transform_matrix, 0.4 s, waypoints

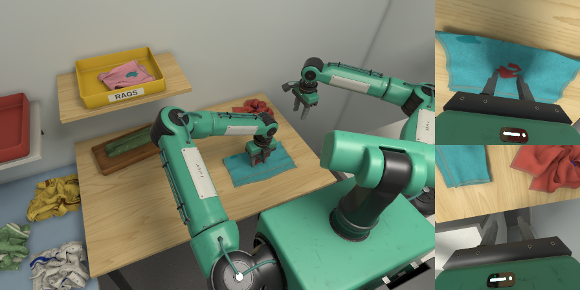R 608 -315 119, 0 0 -100, 100 0 0, 46. L 509 -76 14, 0 1 -100, 1 -100 -1, 43. Base. Camera -93 360 921, 62 -26 -74, -39 -92 1
right matrix: 0.003 1.000 0.003 0.608 1.000 -0.003 0.000 -0.315 0.000 0.003 -1.000 0.119; gripper: 0.046
left matrix: 1.000 0.007 -0.001 0.509 0.007 -1.000 0.009 -0.076 -0.001 -0.009 -1.000 0.014; gripper: 0.043
base: 0.000 0.000 0.000

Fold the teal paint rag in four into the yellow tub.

left matrix: 1.000 0.006 -0.002 0.508 0.006 -1.000 0.012 -0.080 -0.002 -0.012 -1.000 0.018
